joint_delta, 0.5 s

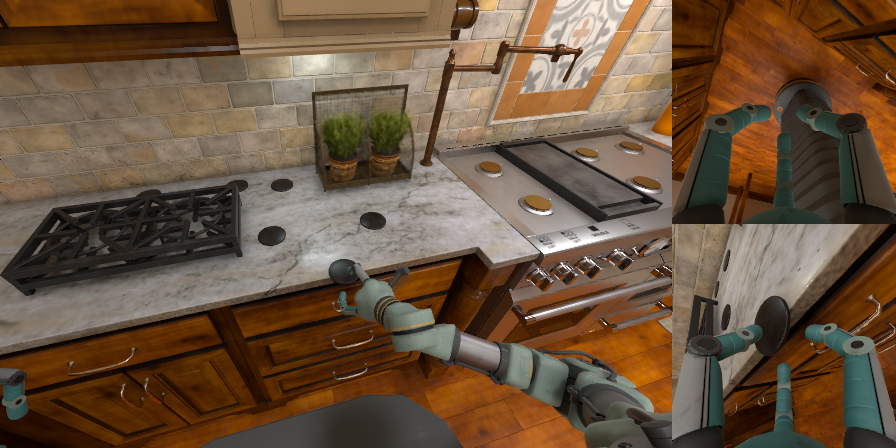R joints 18 42 -50 124 13 -70 -104, 511 -169 1, 85 18 -50, -49 -10 -87, 56, tips 0 -36 147, 31 18 147, -31 18 146. L joints 120 85 -117 137 -122 109 -14, 301 382 148, 1 0 -100, 87 -50 1, 35, tips 0 26 147, 22 -13 146, -22 -13 146. Torso joints 456. Base. Head -14 41. Camera 106 -19 585, 73 -19 -66, -25 -97 0

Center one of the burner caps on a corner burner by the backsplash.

R524486495471512508490489t500505500i494497500m504498500 L500500500500500500500501t500501499i501500500m500500500 B500500500
